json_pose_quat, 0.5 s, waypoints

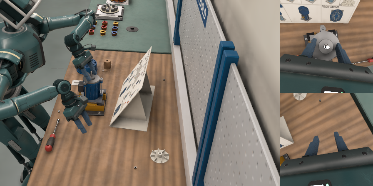R 428 -403 184, 48 -15 -87, -30 -95 0, 45. L 401 0 188, 47 -18 -86, -36 -93 0, 56. Base. Camera 616 -1591 1211, 2 82 -57, 100 1 6
{"right": {"position": [0.428, -0.403, 0.184], "rotation": [0.041, 0.955, -0.146, 0.256], "gripper": 0.045}, "left": {"position": [0.401, 0.000, 0.188], "rotation": [0.048, 0.949, -0.174, 0.257], "gripper": 0.056}, "base": [0.000, 0.000, 0.000]}

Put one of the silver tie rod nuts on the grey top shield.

{"left": {"position": [0.401, 0.001, 0.289]}}
